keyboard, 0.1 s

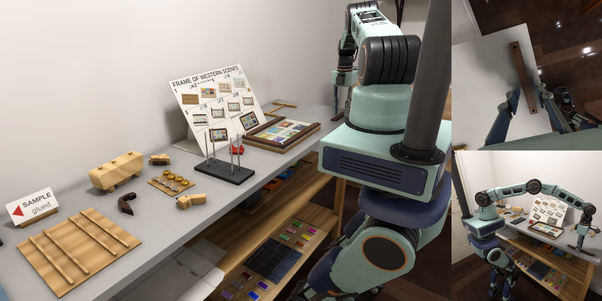R 507 444 1351, 0 100 0, 75 0 -67, 38. Base. Camera 477, -3 41 91, 100 6 0

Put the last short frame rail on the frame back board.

> f1 s1
